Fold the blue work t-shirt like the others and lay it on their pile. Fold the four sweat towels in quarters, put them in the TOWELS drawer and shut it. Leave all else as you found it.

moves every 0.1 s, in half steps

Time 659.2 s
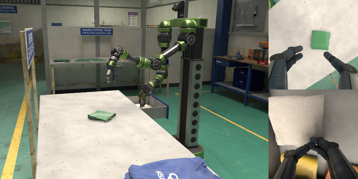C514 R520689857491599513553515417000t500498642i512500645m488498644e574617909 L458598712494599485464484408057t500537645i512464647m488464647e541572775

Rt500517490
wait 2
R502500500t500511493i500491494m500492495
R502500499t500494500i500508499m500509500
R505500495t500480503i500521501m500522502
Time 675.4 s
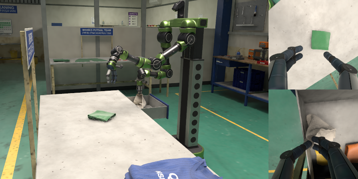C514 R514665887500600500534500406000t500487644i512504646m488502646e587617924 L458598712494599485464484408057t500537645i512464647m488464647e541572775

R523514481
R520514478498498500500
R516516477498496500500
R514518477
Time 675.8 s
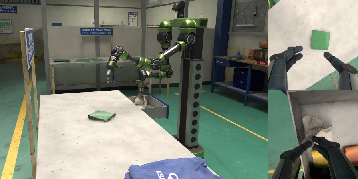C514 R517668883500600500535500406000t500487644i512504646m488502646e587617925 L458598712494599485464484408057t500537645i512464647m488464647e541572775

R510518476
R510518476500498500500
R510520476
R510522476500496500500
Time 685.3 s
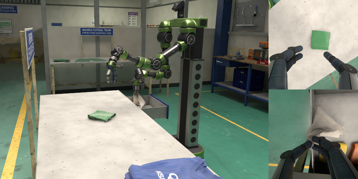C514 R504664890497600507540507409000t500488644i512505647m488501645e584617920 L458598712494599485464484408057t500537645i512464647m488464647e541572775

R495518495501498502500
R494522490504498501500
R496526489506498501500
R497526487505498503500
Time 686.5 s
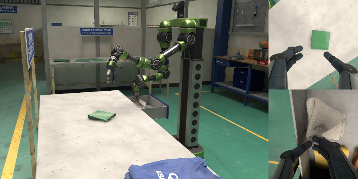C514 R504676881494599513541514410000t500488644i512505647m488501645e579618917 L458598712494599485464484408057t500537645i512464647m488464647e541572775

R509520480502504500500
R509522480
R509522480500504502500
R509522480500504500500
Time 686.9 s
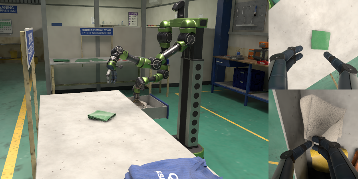C514 R506680878494599514539515409000t500488644i512505647m488501645e577618915 L458598712494599485464484408057t500537645i512464647m488464647e541572775

R509520480500504500500
R507520479500504500500
R507522479500504500500
R509522480500504500500
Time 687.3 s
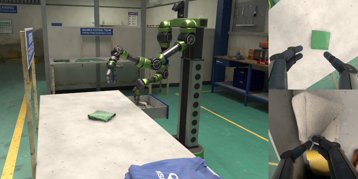C514 R507684874494599515537516408000t500489644i512505647m488501645e575618913 L458598712494599485464484408057t500537645i512464647m488464647e541572775

R508518483500504500500
R505512487
R504508493
hold
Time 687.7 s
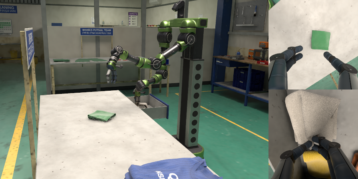C514 R508686871494599515535516408000t500489644i512505647m488501645e573617911 L458598712494599485464484408057t500537645i512464647m488464647e541572775

hold
hold
R502502499498502500500
R503506495494502499500
R505510489492504498500
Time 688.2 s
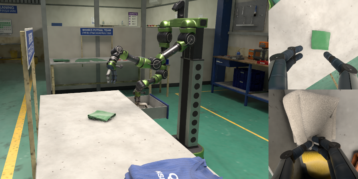C514 R508687871495599513534514407000t500489644i512505647m488501645e573617911 L458598712494599485464484408057t500537645i512464647m488464647e541572775

R506512485490504498500
R506512483488504497500
R506512483489504495500
R508512485487504495500
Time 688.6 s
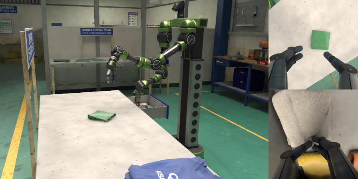C514 R509689867497600507532508406000t500489644i512505647m488501645e573617910 L458598712494599485464484408057t500537645i512464647m488464647e541572775

R508512485487504495500
R508510485488504497500
R506510485488504497500
R505510487488502497500
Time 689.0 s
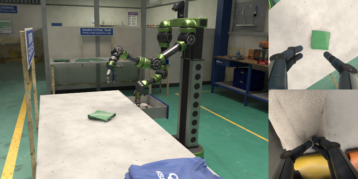C514 R510692865499600500530500405000t500489644i512505647m488501645e573617910 L458598712494599485464484408057t500537645i512464647m488464647e541572775

R507510487488502497500
R507508489488502497500
R506506491490504498500
R503504495
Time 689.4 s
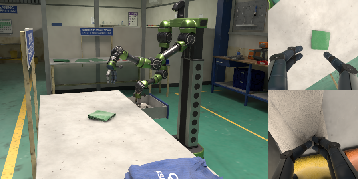C514 R511693862501600494529494404000t500489643i512505647m488501645e573617911 L458598712494599485464484408057t500537645i512464647m488464647e541572775

hold
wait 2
R502500500499500498500t500522489m500485491
R502500499497500497500t500514493i500489493m500493495
R503498497494500499500t500498499i500507498m500511500
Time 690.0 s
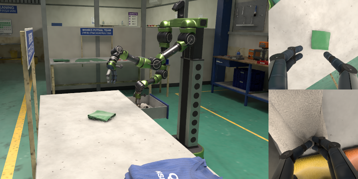C514 R511693862502600493528493404000t500489643i512505647m488501645e573617911 L458598712494599485464484408057t500537645i512464647m488464647e541572775

R503498497494500499500t500486502i500518500m500520502
R505498497494500499500t500483503i500519500m500524502
R503498497494500499500t500483503i500518501m500519501
R502498499494500499500t500487502i500508500m500509500
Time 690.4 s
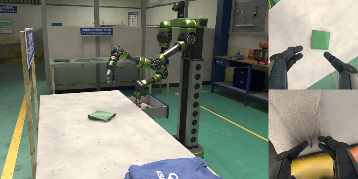C514 R511692861503599489528489405030t500477645i512523646m488523647e573617911 L458598712494599485464484408057t500537645i512464647m488464647e541572775

R502498499494500499500t500490501i500502500m500502500
R502498499494500499500
R503498497492500498500
Rt500497501
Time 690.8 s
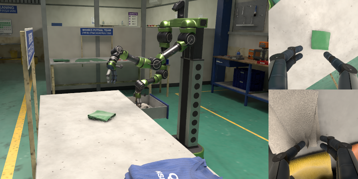C514 R512692860504599486528486405039t500469645i512526646m488525647e574617912 L458598712494599485464484408057t500537645i512464647m488464647e541572775

R502498499494500499500t500499501
Rt500500501
R502500499t500502500
hold
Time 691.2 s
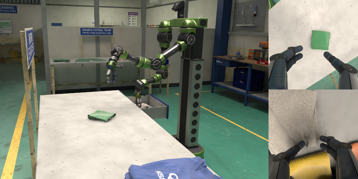C514 R512691860504599484528483405039t500469646i512526646m488525647e574617913 L458598712494599485464484408057t500537645i512464647m488464647e541572775

Rt500503500
Rt500503500
Rt500504500
hold
hold
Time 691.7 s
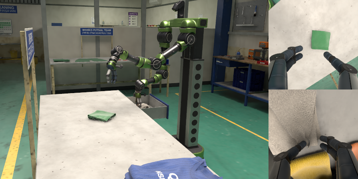C514 R512691859504599484528483405035t500473646i512526646m488525647e574617912 L458598712494599485464484408057t500537645i512464647m488464647e541572775

Rt500502500
R502498500
R502488500
R502478500504500501500
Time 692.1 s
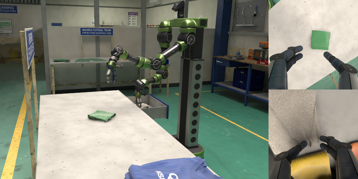C514 R512690859504599484528483405034t500475646i512526646m488525647e574618913 L458598712494599485464484408057t500537645i512464647m488464647e541572775

R502468500506500501500
R500462500508498502500
R500460500508500502500t500499500
R502460500508500502500
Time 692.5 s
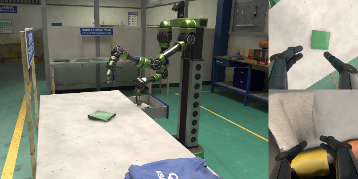C514 R512684859503599488529488405034t500475646i512526646m488525647e574617912 L458598712494599485464484408057t500537645i512464647m488464647e541572775

R502464500508500502500
R502470500
hold
R501492502502500500500
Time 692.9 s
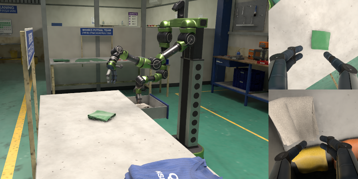C514 R512680859503600491529491405034t500474646i512526646m488525647e574617912 L458598712494599485464484408057t500537645i512464647m488464647e541572775

hold
hold
R501492502500498502500
R501484502501494504500
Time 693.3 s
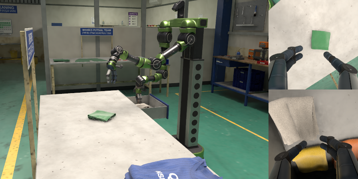C514 R512679859502600492529492405034t500474646i512526646m488525647e574617912 L458598712494599485464484408057t500537645i512464647m488464647e541572775

R501476502501490504500
R501472502503488507500
R499466504503484507500
R498460508504482509500
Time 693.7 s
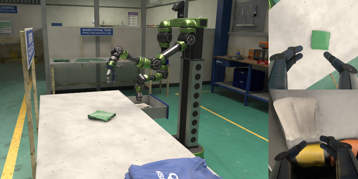C514 R512674860499600493537494407034t500474646i512526646m488525647e575618913 L458598712494599485464484408057t500537645i512464647m488464647e541572775

R497454512504480509500
R499448514505478512500
R496442518505476512500
R495436519505474514500
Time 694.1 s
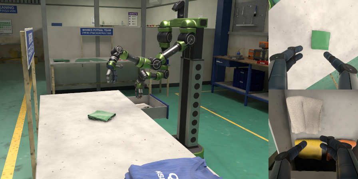C514 R511665862493600496549500413034t500474646i512526646m488525647e577618916 L458598712494599485464484408057t500537645i512464647m488464647e541572775

R492434523504474511500
R489432528504476511500
R483428535502476509500
R479426544502476509500
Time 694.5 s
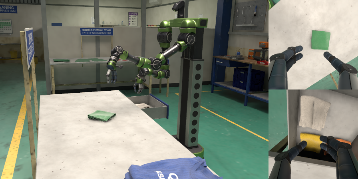C514 R508653867488599496562504421034t500474646i512526646m488525647e581618919 L458598712494599485464484408057t500537645i512464647m488464647e541572775

R473424551502476509500
R470424559502478509500
R465422562502478509500
R462422563502478509500
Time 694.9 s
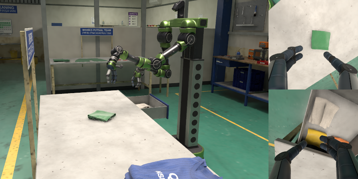C514 R503640877484599495572508431034t500474646i512526646m488525647e584617922 L458598712494599485464484408057t500537645i512464647m488464647e541572775

R462422565502478509500
R462422565502478509500
R460422564502478509500
R458422564502478507500
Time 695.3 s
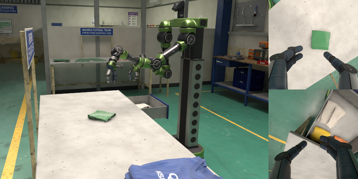C514 R495626888480598493580512441034t500474646i512526646m488525647e585617921 L458598712494599485464484408057t500537645i512464647m488464647e541572775

R456424565504480507500
R454424565505482505500
R454426565505482505500
R452428565503482505500
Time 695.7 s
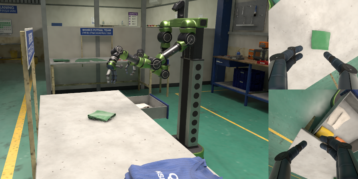C514 R487613899479597493586515451034t500474646i512526646m488525647e578618916 L458598712494599485464484408057t500537645i512464647m488464647e541572775

R455434561503484505500
R457440558503486505500
R461448550503488503500
R467456544503490503500
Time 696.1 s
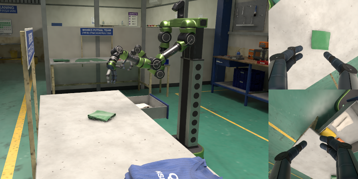C514 R480604908477597492589517459034t500474646i512526646m488525647e566617914 L458598712494599485464484408057t500537645i512464647m488464647e541572775

R471462536503490503500
R478470530501492502500
R487480520
hold
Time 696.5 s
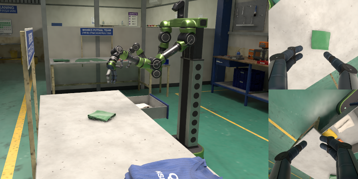C514 R476599913477597492591519463034t500474646i512526646m488525647e559616915 L458598712494599485464484408057t500537645i512464647m488464647e541572775

hold
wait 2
R502506500e496506499 L502504500e496502499
R502516500e496518499 L502516500e496512499
R502532500e496532499 L502530500e496528499
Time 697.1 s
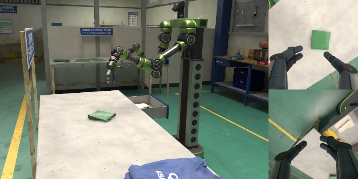C514 R476600913477597492591519463034t500474646i512526646m488525647e558617915 L458599712494599485464484408057t500537645i512464647m488464647e541573775

R502544500e498544500 L504544501e498540500
R502558500e506552499 L504558501e500548500
R502560500e506552499 L503560503e500550500
R501556502e504552501 L501556502e498548500
